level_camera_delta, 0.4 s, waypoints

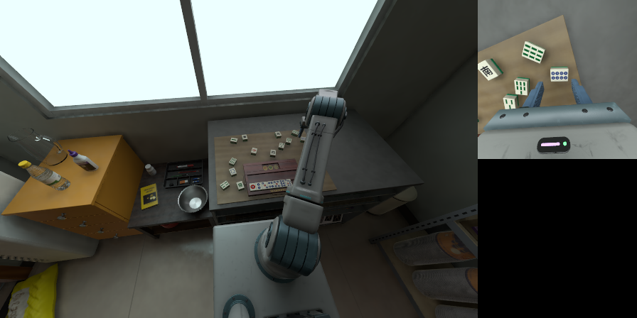R 398 671 689, -1 100 -1, 99 1 -12, 56. Base. Camera 734, 0 79 61, 100 0 0

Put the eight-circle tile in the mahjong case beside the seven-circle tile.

R506504510501508500500
